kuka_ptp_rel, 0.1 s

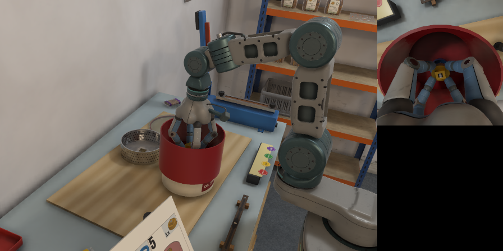R joints 10 -2 2 118 0 61 -37, 532 -72 141, 0 0 -100, 88 48 0, 37, tips 0 -28 157, 29 0 157, 0 29 157, -28 0 157. Torso joints 555. Base. Camera 272 756 695, 28 -83 -49, -93 -36 9

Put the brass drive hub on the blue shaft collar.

PTP_REL {A1 0.00, A2 0.00, A3 0.24, A4 0.30, A5 0.00, A6 -0.54, A7 0.00}
GRIP(22.6)
